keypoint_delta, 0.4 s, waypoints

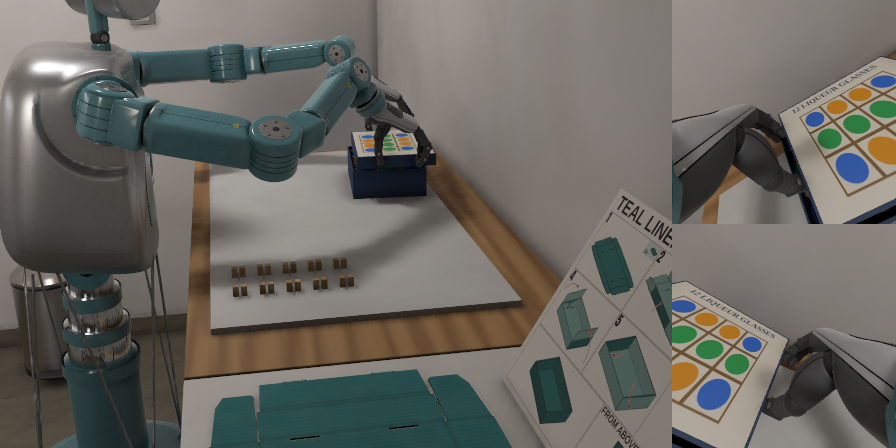R 118 502 1767, -1 97 24, 100 2 -3, 65, tips 13 8 124, 20 87 125, 4 88 125. L 106 503 2006, 1 97 -24, -99 -2 -11, 67, tips 13 -6 125, 20 -88 125, 4 -89 125. Base. Camera 613, -1 34 94, 100 3 0

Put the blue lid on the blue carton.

R502516517477488508485503509t502498500i501502500m500500500 L502503512478495507486507508t502501500i501499500m500500500 B500500500
